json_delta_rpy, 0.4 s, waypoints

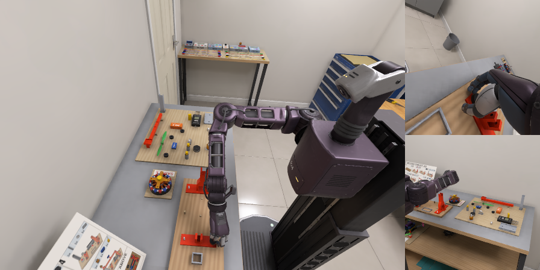R 376 160 893, 16 7 -99, -38 93 0, 28, tips 13 20 104, 20 59 105, 6 63 106, -8 33 55, -18 32 50. Base. Camera 441 432 1614, 3 -75 -66, -100 -7 4

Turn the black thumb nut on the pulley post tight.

{"arm": {"position": {"x": 12.2, "y": 5.9, "z": 0.1}, "rotation": {"roll": 0.0, "pitch": 0.0, "yaw": -0.1}, "grip": 0.33, "thumb": {"thumb_x": -0.6, "thumb_y": -0.4, "thumb_z": 0.2}, "index": {"index_x": -0.7, "index_y": -0.3, "index_z": -0.4}, "middle": {"middle_x": -1.0, "middle_y": -5.6, "middle_z": -0.9}, "ring": {"ring_x": 0.0, "ring_y": 0.0, "ring_z": 0.1}, "little": {"little_x": 0.2, "little_y": 0.0, "little_z": 0.0}}, "base": {"forward": 0.1, "left": 0.0, "turn_left": 0.0}}
